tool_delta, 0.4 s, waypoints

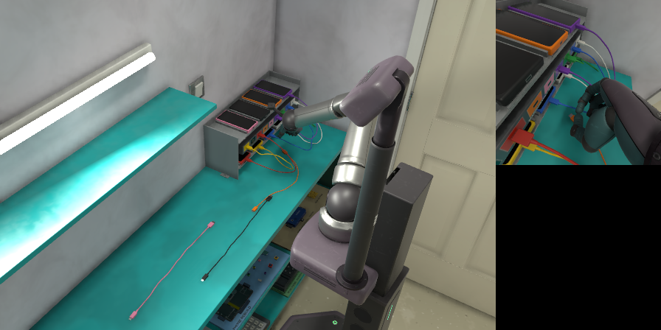R 156 1244 1687, -35 91 23, 54 0 84, 0, tips 17 38 106, 20 53 107, 6 44 68, -10 42 60, -22 40 54. Base. Camera 2165, 1 64 77, 100 -1 0

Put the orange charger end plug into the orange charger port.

R400505555489479535509t501493501i498511501m500500506r500500505l501499505 B500500500
